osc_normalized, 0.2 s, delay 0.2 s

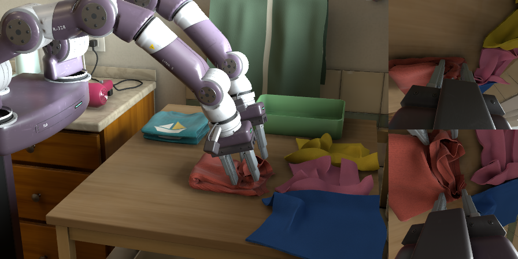R 632 -83 851, 29 18 -94, 95 0 30, 40. L 629 44 848, 29 -18 -94, 96 0 29, 41. Base. Camera 850 -1221 1383, -26 90 -34, 96 28 -1

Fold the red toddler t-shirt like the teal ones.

[0.084, 0.001, 0.002, 0.005, -0.044, 0.001, 0.15, 0.084, 0.002, -0.001, -0.007, -0.046, -0.001, 0.13, 0.000, 0.000, 0.000]
